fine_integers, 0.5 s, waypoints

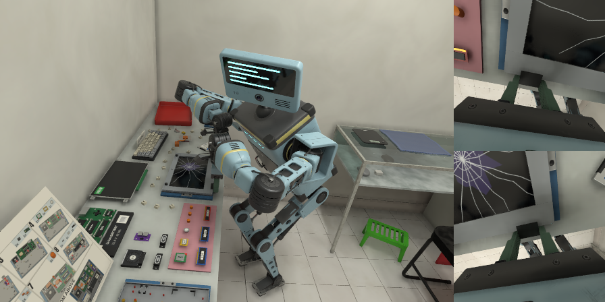R 310 -91 29, 0 -1 -100, -47 -88 1, 39. L 407 95 28, 0 0 -100, -47 -88 0, 39. Base. Camera 862 983 742, -42 -77 -48, -89 44 9
30985,-9093,2894,30442,-7534,-3,3907,40669,9536,2821,-30469,7628,79,3908,0,0,0

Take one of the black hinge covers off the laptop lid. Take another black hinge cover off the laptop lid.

33442,-12824,6266,30450,-7550,11,0,45539,8295,6154,-30499,7625,90,0,-2,11,0
